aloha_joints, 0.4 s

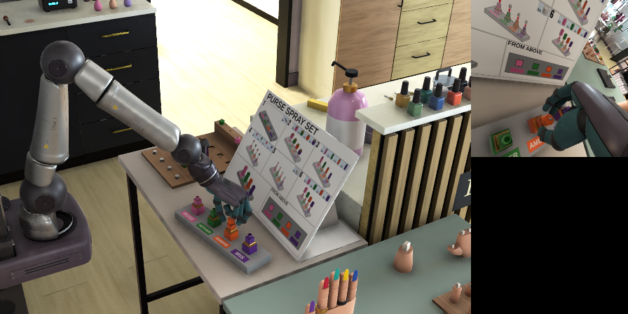R joints 7 16 -21 114 2 16 7, 489 -206 85, -1 1 -100, 83 -56 -2, 27, tips 15 26 124, 24 67 126, 7 68 126, -10 40 66, -22 39 59. Torso joints 557. Base. Camera -84 -1344 1033, 39 76 -51, 89 -45 1
[0.128, 0.272, -0.362, 1.982, 0.039, 0.278, 0.115, 0.28, 0.015, 0.026, 0.124, 0.024, 0.067, 0.126, 0.007, 0.068, 0.126, -0.010, 0.040, 0.066, -0.022, 0.039, 0.059, 0.557, 0.000, 0.000, 0.000]

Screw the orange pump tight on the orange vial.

[0.724, 0.296, 0.154, 1.931, 0.638, 0.411, -1.007, 0.28, 0.015, 0.026, 0.124, 0.024, 0.067, 0.126, 0.007, 0.068, 0.126, -0.010, 0.040, 0.066, -0.021, 0.039, 0.059, 0.558, 0.000, 0.000, 0.000]
